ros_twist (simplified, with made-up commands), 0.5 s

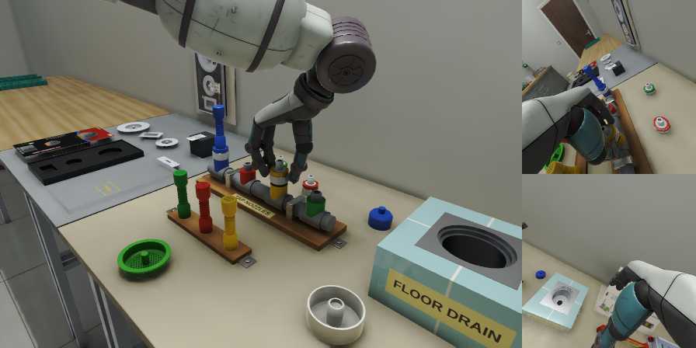R 695 -1 355, 0 0 -100, 100 0 0, 119, tips 21 -14 152, 30 130 154, 6 130 155. L 723 460 100, 1 1 -100, 22 -97 0, 38, tips 21 -28 153, 34 -87 155, 9 -87 154. Base. Camera 311 22 379, 57 69 -43, 77 -64 0

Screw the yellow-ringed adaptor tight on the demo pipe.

right_twist: {linear: {x: 0.000, y: 0.000, z: 0.000}, angular: {x: 0.00, y: 0.00, z: 0.00}}
right_gripper: {position: 0.119}
right_thumb: {thumb_x: 0.000, thumb_y: 0.000, thumb_z: 0.000}
right_index: {index_x: 0.000, index_y: 0.000, index_z: 0.000}
right_middle: {middle_x: 0.000, middle_y: 0.000, middle_z: 0.000}
left_twist: {linear: {x: 0.001, y: 0.002, z: 0.000}, angular: {x: -0.01, y: 0.00, z: -0.82}}
left_gripper: {position: 0.014}
left_thumb: {thumb_x: 0.003, thumb_y: -0.030, thumb_z: -0.007}
left_index: {index_x: -0.002, index_y: 0.018, index_z: -0.004}
left_middle: {middle_x: -0.001, middle_y: 0.014, middle_z: -0.006}
cmd_vel: {linear: {x: 0.000, y: 0.000}, angular: {z: 0.000}}
